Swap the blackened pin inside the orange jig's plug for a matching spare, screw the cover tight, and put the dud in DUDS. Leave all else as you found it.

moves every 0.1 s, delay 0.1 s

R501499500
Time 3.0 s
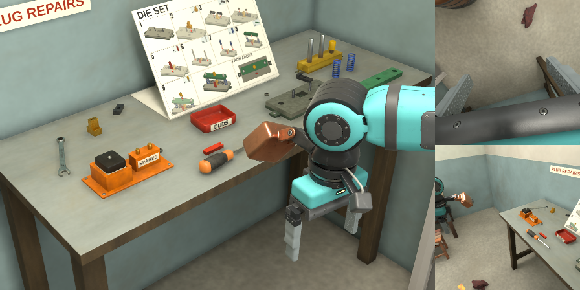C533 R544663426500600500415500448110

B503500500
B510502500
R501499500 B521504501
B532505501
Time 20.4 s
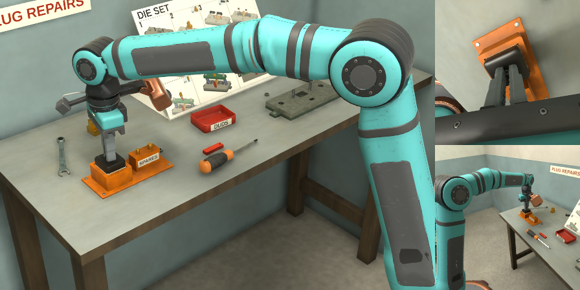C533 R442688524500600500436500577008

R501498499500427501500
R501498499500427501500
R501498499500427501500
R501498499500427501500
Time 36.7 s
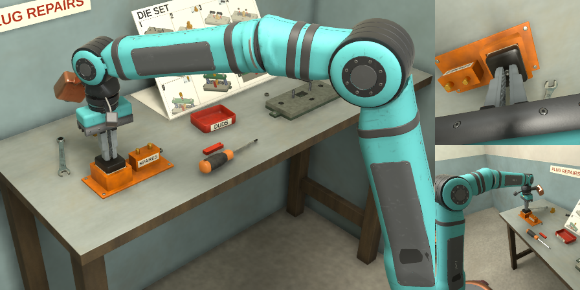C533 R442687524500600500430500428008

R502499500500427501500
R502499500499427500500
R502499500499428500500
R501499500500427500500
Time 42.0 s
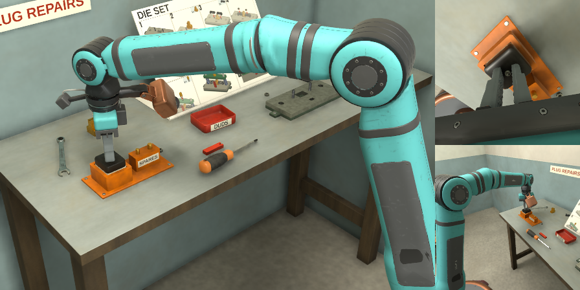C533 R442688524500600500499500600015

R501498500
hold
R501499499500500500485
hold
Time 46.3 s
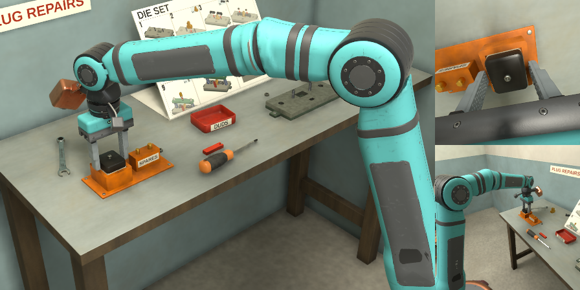C533 R442691524500600500424500436061

hold
R502498499501500500497
hold
R502499500500500500497
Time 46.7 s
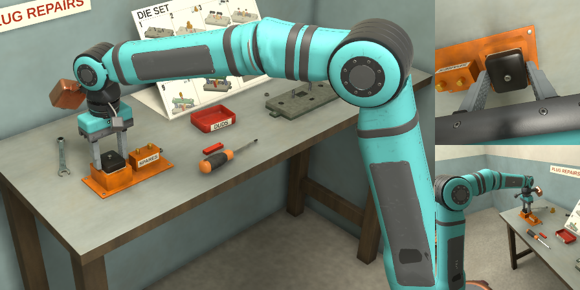C533 R443691524500600500424500436055

R501499500
R501499500500500500497
hold
hold
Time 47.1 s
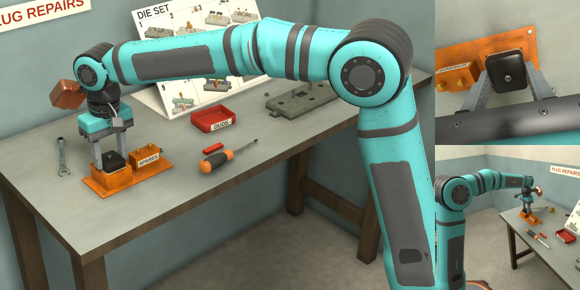C533 R443691524500600500424500435051

hold
R501494500
R501489500
R501484500
R501484500
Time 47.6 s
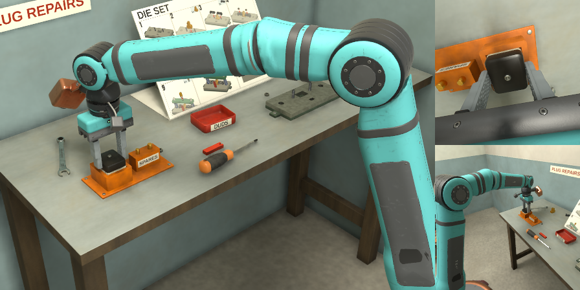C533 R442689524500600500424500435051

R501488500
R501493500
hold
hold
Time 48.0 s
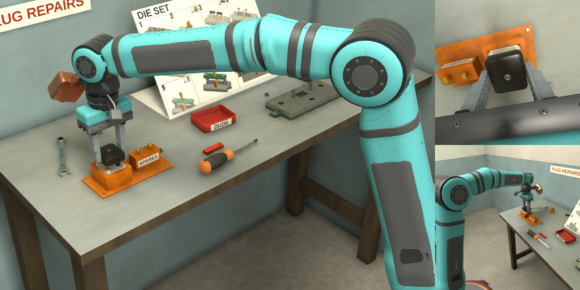C533 R442686524500600500424500435051

hold
R505498495
R510498490
R519498479
R527498469
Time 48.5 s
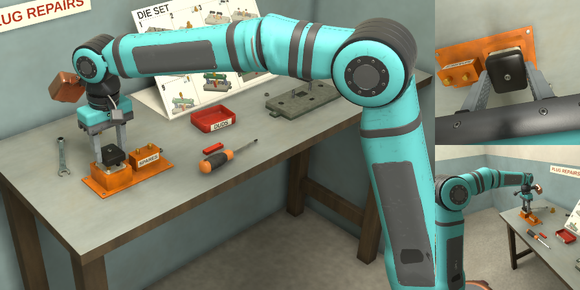C533 R444686522500600500424500436051

R535499459
R538501455
R533511462
R524523474
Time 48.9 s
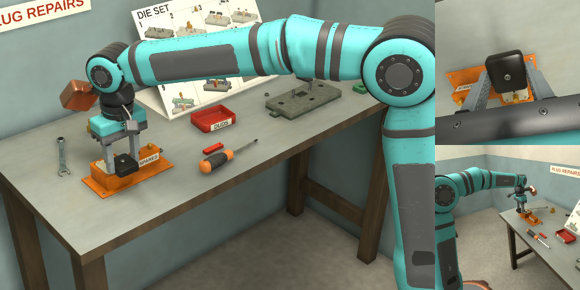C533 R455686509500600500424500436051

R513534487
R506537494
R503529498
R501519499
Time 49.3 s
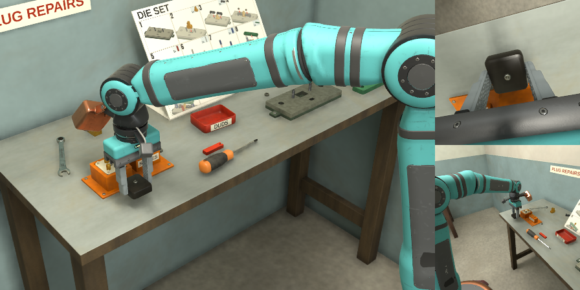C533 R459697505500600500424500435051

R501510500
R501506500500500501513
hold
hold
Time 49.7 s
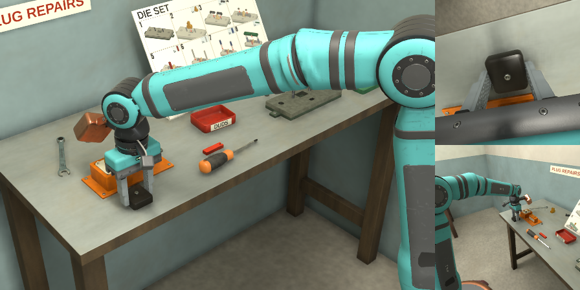C533 R459702505500600500424500435063

hold
R501499500
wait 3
R501493499
R501487499500500500497
R501474500
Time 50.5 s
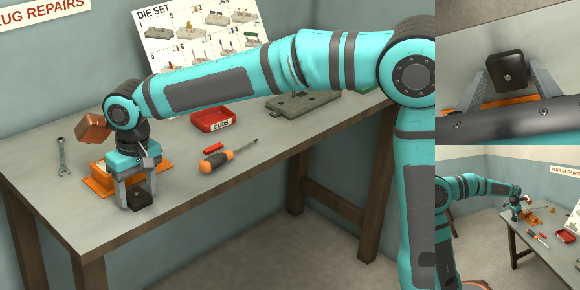C533 R459701505500600500424500435063

R501463501500500500497
R498455504
R493455509500500500497
R483466521
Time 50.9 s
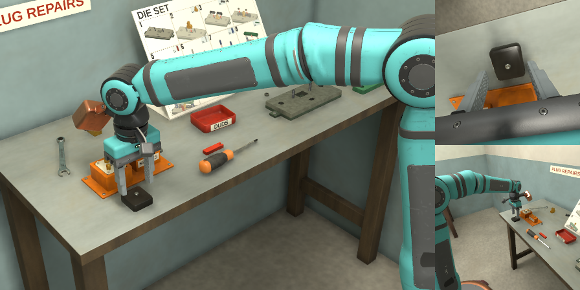C533 R459690505500600500424500435055

R474480531500500500497
R469492537
R470497536500500500497
R476498529
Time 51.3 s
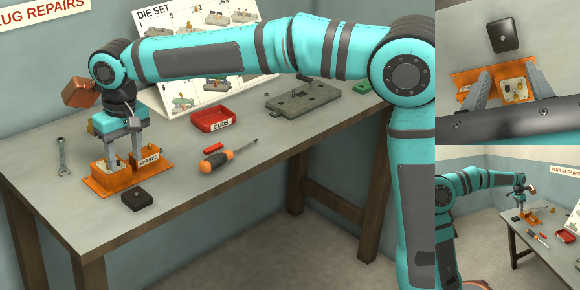C533 R450683515500600500424500435049

R484498520500500500497
R492498510
hold
hold
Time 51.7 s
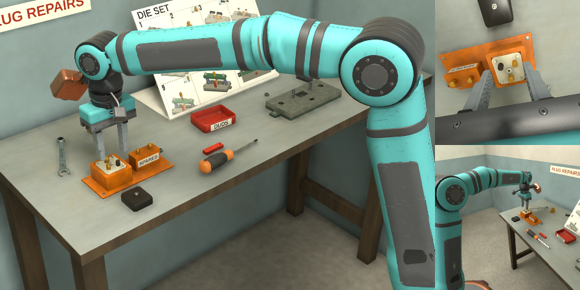C533 R444683521500600500424500435046

hold
R503502502500500500469
R506505504
R508508506
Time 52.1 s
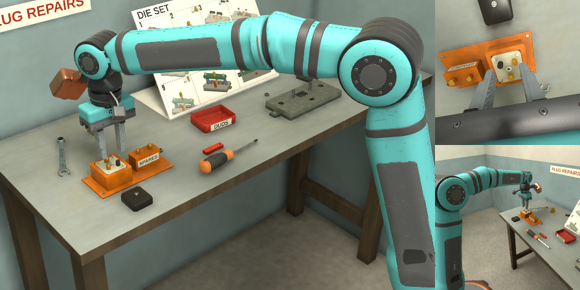C533 R445684522500600500424500435016

R508510506
R506511504
R504511502
R502510500
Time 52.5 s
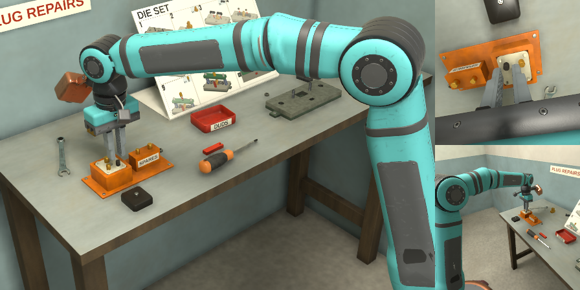C533 R447687524500600500424500435015

R502508500
R501506500
hold
hold
